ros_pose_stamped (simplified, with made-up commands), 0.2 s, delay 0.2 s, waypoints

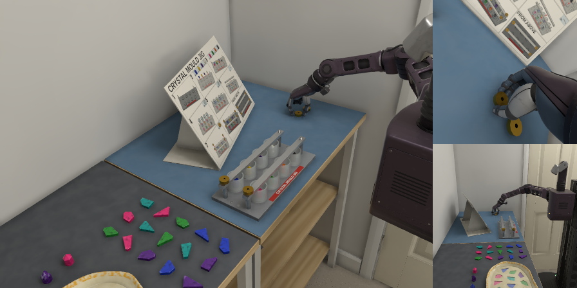R 571 -376 13, 0 -1 -100, 92 40 0, 23, tips 13 21 105, 21 56 106, 5 56 105, -8 34 55, -18 33 50. Base. Camera -94 720 759, 58 -58 -57, -73 -68 -6
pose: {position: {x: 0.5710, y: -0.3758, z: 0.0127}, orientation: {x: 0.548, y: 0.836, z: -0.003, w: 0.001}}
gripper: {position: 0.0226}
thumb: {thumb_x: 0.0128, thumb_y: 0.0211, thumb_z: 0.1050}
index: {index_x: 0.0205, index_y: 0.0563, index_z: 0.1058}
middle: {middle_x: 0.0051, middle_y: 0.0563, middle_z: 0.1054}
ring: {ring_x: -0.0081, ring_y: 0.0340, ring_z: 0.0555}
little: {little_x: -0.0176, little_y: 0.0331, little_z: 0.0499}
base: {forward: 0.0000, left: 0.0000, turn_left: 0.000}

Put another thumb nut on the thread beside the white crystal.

pose: {position: {x: 0.5713, y: -0.3760, z: 0.0125}, orientation: {x: 0.542, y: 0.840, z: 0.001, w: -0.001}}
gripper: {position: 0.0064}
thumb: {thumb_x: 0.0134, thumb_y: 0.0316, thumb_z: 0.1019}
index: {index_x: 0.0194, index_y: 0.0503, index_z: 0.1042}
middle: {middle_x: 0.0051, middle_y: 0.0524, middle_z: 0.1043}
ring: {ring_x: -0.0081, ring_y: 0.0340, ring_z: 0.0535}
little: {little_x: -0.0184, little_y: 0.0337, little_z: 0.0487}
base: {forward: -0.0001, left: 0.0001, turn_left: 0.000}
